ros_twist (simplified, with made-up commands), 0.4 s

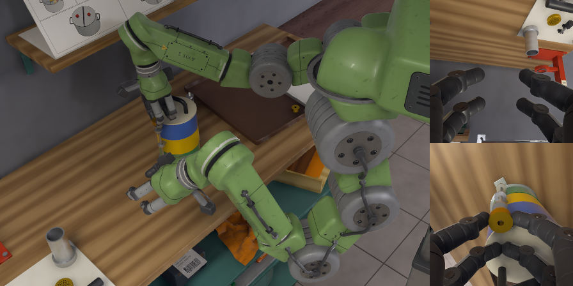R 613 52 189, -4 -7 -100, 89 -46 0, 20, tips 18 -18 146, 18 18 146, -18 7 143, -18 -7 143. L 421 322 276, 75 1 -67, -2 100 0, 35, tips 18 26 147, 18 -26 146, -18 -26 146, -18 26 146. Base. Camera -103 784 997, 45 -59 -67, -83 -56 -6

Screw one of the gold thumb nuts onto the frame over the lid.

right_twist: {linear: {x: 0.000, y: 0.000, z: -0.001}, angular: {x: 0.00, y: 0.00, z: 0.00}}
right_gripper: {position: 0.026}
right_thumb: {thumb_x: -0.001, thumb_y: -0.031, thumb_z: 0.007}
right_index: {index_x: 0.000, index_y: 0.043, index_z: 0.013}
right_middle: {middle_x: 0.000, middle_y: 0.014, middle_z: 0.002}
right_ring: {ring_x: 0.000, ring_y: -0.012, ring_z: 0.002}
left_twist: {linear: {x: 0.000, y: 0.000, z: 0.000}, angular: {x: 0.00, y: 0.00, z: 0.00}}
left_gripper: {position: 0.036}
left_thumb: {thumb_x: 0.000, thumb_y: 0.000, thumb_z: 0.000}
left_index: {index_x: 0.000, index_y: 0.000, index_z: 0.000}
left_middle: {middle_x: 0.000, middle_y: 0.000, middle_z: 0.000}
left_ring: {ring_x: 0.000, ring_y: 0.000, ring_z: 0.000}
cmd_vel: {linear: {x: 0.000, y: 0.000}, angular: {z: 0.000}}
